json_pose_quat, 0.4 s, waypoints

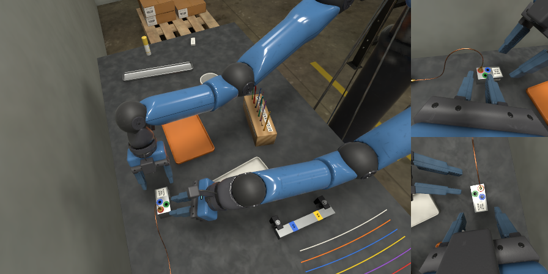R 757 -237 106, 12 25 -96, 89 -45 0, 67. L 759 -143 93, 60 -57 -56, -69 -73 0, 29. Base. Camera 812 93 714, -35 -47 -81, -75 66 -6
{"right": {"position": [0.757, -0.237, 0.106], "rotation": [0.073, -0.845, -0.517, -0.118], "gripper": 0.067}, "left": {"position": [0.759, -0.143, 0.093], "rotation": [0.176, 0.820, -0.326, 0.437], "gripper": 0.029}, "base": [0.000, 0.000, 0.000]}

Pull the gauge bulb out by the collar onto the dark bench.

{"right": {"position": [0.763, -0.227, 0.035], "rotation": [0.072, -0.848, -0.512, -0.118]}, "left": {"position": [0.778, -0.168, 0.078], "rotation": [0.178, 0.819, -0.329, 0.436]}}
